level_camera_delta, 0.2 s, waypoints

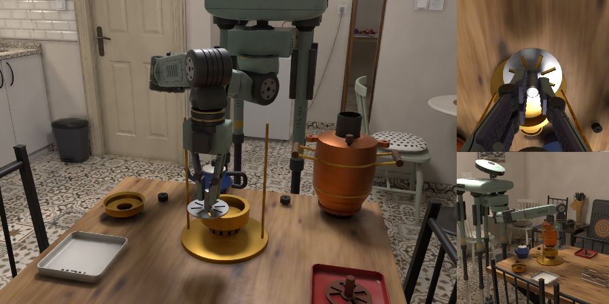R -38 361 728, -1 100 -1, -97 -1 26, 14. Base. Camera 522, 0 35 94, 100 -1 0

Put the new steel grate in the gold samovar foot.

R524503548500496499494 B500500500
